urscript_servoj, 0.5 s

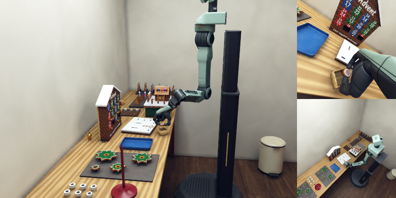R joints -64 -8 113 -36 -93 70, 344 281 916, 0 0 -100, 98 -20 0, 16, tips 22 31 129, 23 80 130, 8 53 81, -13 50 71. Torso joints 788. Base. Camera 6 1972 1611, 24 -93 -28, -97 -24 -2
servoj([-1.1176, -0.1436, 1.9761, -0.6236, -1.6318, 1.2140])
rq_move(219)
set_thumb([0.022, 0.031, 0.129])
set_index([0.023, 0.080, 0.130])
set_middle([0.008, 0.053, 0.081])
set_ring([-0.013, 0.050, 0.071])
set_torso([0.788])
set_base([0.000, 0.000, 0.0000])

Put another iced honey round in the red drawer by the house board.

servoj([-1.1142, -0.1514, 1.9157, -0.6187, -1.5657, 1.2387])
rq_move(225)
set_thumb([0.022, 0.032, 0.128])
set_index([0.023, 0.077, 0.129])
set_base([0.000, 0.000, 0.0001])
